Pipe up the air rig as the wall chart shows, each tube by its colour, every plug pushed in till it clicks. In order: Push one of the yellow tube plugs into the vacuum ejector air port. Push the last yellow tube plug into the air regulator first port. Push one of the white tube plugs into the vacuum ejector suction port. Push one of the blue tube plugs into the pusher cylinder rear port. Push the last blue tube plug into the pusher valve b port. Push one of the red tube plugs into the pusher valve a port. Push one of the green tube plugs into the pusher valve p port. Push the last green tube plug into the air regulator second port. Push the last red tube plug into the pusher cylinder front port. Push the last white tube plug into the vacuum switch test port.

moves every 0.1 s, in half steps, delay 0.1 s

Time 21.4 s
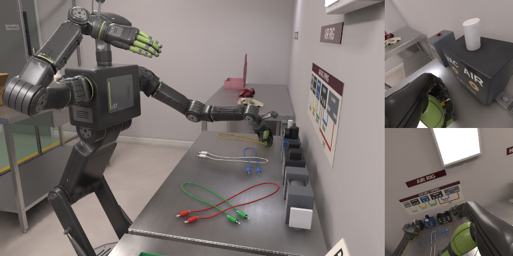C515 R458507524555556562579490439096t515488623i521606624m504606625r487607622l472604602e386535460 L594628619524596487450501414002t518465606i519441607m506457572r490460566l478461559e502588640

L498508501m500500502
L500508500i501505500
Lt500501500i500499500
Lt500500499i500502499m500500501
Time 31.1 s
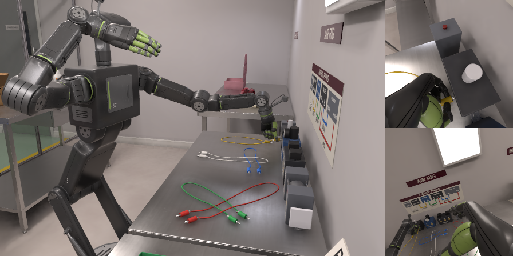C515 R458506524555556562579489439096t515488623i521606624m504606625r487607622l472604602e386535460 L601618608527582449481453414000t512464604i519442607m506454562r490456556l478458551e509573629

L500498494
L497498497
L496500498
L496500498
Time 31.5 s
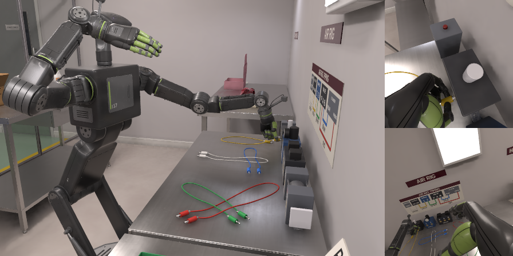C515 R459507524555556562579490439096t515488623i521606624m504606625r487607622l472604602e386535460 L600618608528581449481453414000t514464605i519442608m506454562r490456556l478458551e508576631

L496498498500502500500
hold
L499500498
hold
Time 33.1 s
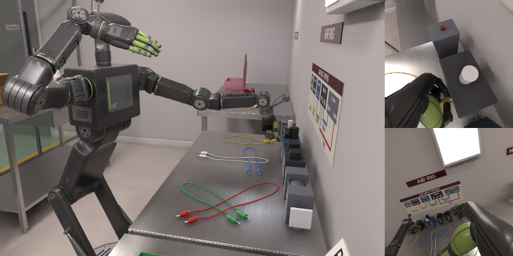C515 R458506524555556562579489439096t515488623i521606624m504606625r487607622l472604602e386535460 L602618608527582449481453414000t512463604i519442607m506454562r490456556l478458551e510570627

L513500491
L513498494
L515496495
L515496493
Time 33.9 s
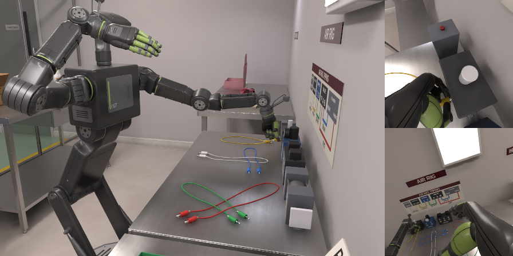C515 R458506524555556562579490439096t515488623i521606624m504606625r487607622l472604602e386535460 L602618608527582449481453414000t512464604i519442607m506454562r490456556l478458551e510571628

L496500501
hold
hold
hold
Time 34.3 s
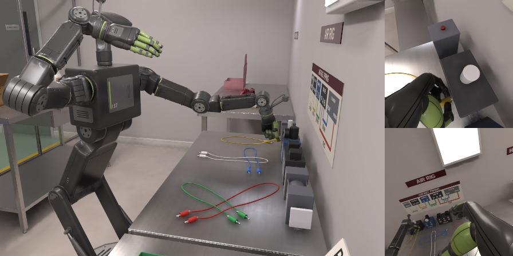C515 R459507524555556562579490439096t515488623i521606624m504606625r487607622l472604602e386535460 L602618608527581449480453414000t514464605i519442608m506454562r490456556l478458551e509574630

L499500498t505485492i503515491
Lt502495498i501506498
Lt500501500i501499500
Lt500503502i500497500
Lt500505501i500496499
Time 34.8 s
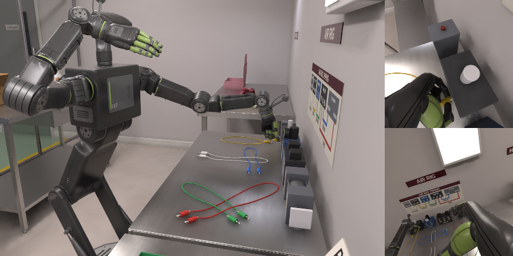C515 R459507524555556562579490439096t515488623i521606624m504606625r487607622l472604602e386535460 L602617608527581449480453414003t514465605i519441608m506454562r490456556l478458551e509574630

Lt500504501
Lt500502499i500497500m500500501
Lt502500500i499498501m500501505r500500503l500500503
Lt503500500m500502507r500502506l501502505
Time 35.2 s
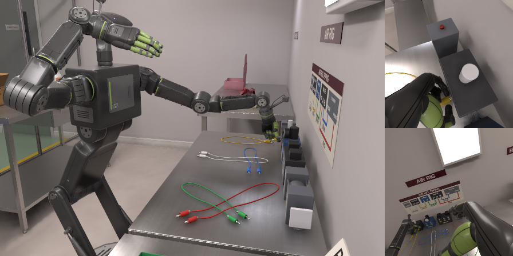C515 R459507524555556562579490439096t515488623i521606624m504606625r487607622l472604602e386535460 L602618608527581449480453414009t514469606i519437607m506455563r490456556l478458551e509574630

Lm500502508r500503507l501503506
Lm500500506l500501503
L496498501t501501500m500500503r500500502l500500502
Lm500500503r500500502l500500502
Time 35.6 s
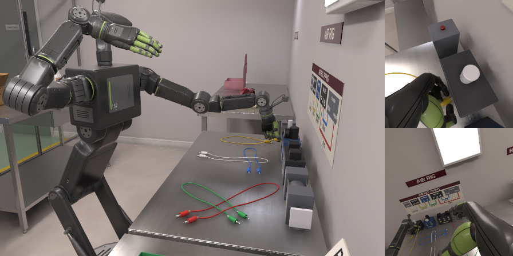C515 R459507524555556562579490439096t515488623i521606624m504606625r487607622l472604602e386535460 L602618608527581449480453414008t516470606i518436608m506457571r490459564l479460557e509574630

L491500502m500500503
L485500505
L483500504
L483498504
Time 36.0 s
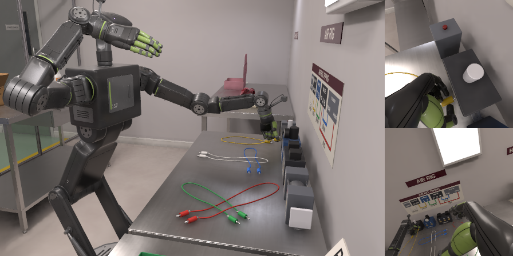C515 R459507524555556562579490439096t515488623i521606624m504606625r487607622l472604602e386535460 L600618609527582449480453414009t517470606i518436608m506457574r490459565l479460559e508576632

hold
L494498502
hold
Lr500501501l500501501
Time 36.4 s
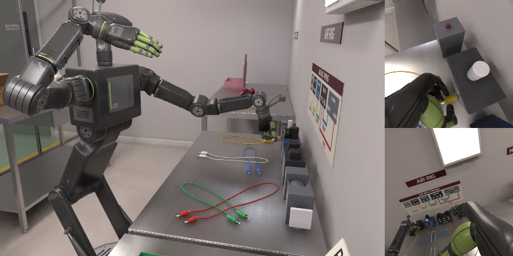C515 R459507524555556562579490439096t515488623i521606624m504606625r487607622l472604602e386535460 L598618609527581449480453414009t517470606i518436608m506457575r490459565l479460559e507579633

Lt500495501i500505500
hold
Li500506499
Lt501503500i501506500
Lt501499498i501504498m500500499
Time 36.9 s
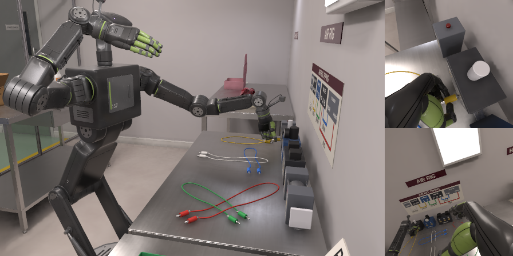C515 R459507524555556562579490439096t515488623i521606624m504606625r487607622l472604602e386535460 L598618609527581449480453414003t517467607i518440608m506457575r490460566l478461560e507579633

Lt501489493i502510493m500500497r500500498l501499498
Lt502480489i503515489r500500497
Lt503481489i504516489m500500497r500500497l501500497
L498496501t503480489i504518489m500500497r500500497l501500497
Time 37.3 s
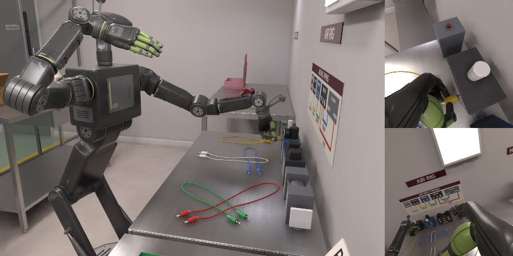C515 R459507524555556562579490439096t515488623i521606624m504606625r487607622l472604602e386535460 L598618609527581449480453414001t518466605i519443607m507456572r490460564l479461558e507579633

Lm500500497r500500497
Lm500500497r500500497l500500498
Li504519488m500500497r500500497l500500498
hold
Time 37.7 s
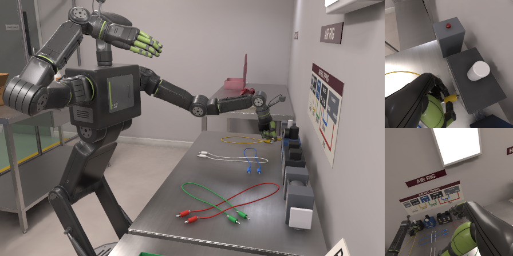C515 R459507524555556562579490439096t515488623i521606624m504606625r487607622l472604602e386535460 L598618609527581449480453414000t518465605i519443607m507456568r491460561l479461555e507579633

Lm500500497r500499497l500499498
L499498498
L500500497
L505498496i504519487m500499498r499499499l500499499
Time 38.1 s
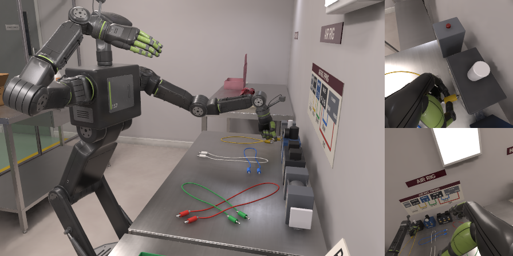C515 R459507524555556562579490439096t515488623i521606624m504606625r487607622l472604602e386535460 L598618609527581449480453414000t518465605i519443607m507456565r491460557l479460552e507579633

L506496495
L510496494
L512496492t503482490r500498499l500499499
L512494492
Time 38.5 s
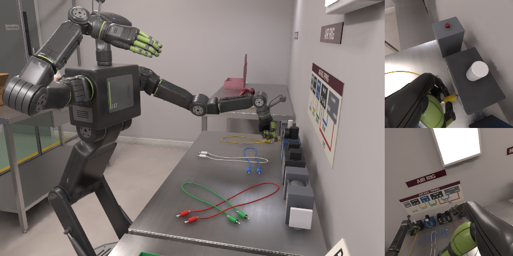C515 R458507524555556562579490439096t515488623i521606624m504606625r487607622l472604602e386535460 L599618608527582449480453414000t517464605i519443607m507455563r490459557l478459552e507577632

L513494491
hold
hold
L506496495
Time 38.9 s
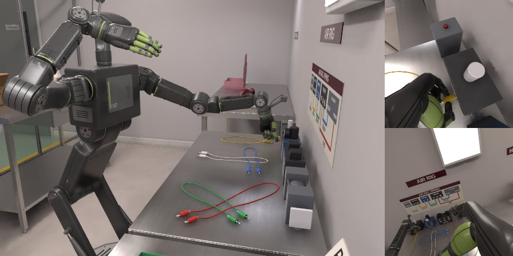C515 R458507524555556562579490439096t515488623i521606624m504606625r487607622l472604602e386535460 L600618608527582449481453414000t516464604i518443607m507455563r490457556l478458551e508575630

hold
hold
L502496496
L499496498
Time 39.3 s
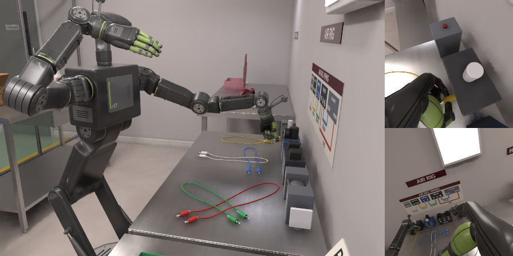C515 R458507524555556562579490439096t515488623i521606624m504606625r487607622l472604602e386535460 L600618608527582449481453414000t516464604i518443607m507455563r490457556l478458551e508575630

L496496501
L494496502
L493496501
hold
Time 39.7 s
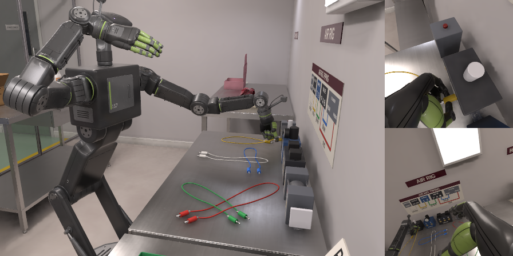C515 R459507524555556562579490439096t515488623i521606624m504606625r487607622l472604602e386535460 L600618608527581449480453414000t517464605i519443607m507455563r490457556l478458551e508577632

hold
L496498501t502486493i503515490
L497498500t501495498i501506497
Lt500501500i500499500
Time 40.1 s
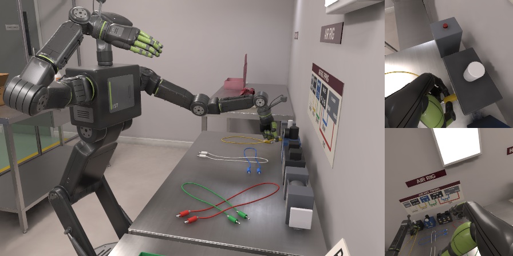C515 R459507524555556562579490439096t515488623i521606624m504606625r487607622l472604602e386535460 L600618608527581449480453414001t517465605i519443608m507455563r490457556l478458551e507578632

Lt500503500i500497500
L497498503t500505500i500496499
L495494504t500508500i499492499m500501505r500502504l500502503
L494482508502502499500t500505501m500502507r500501504l500501503
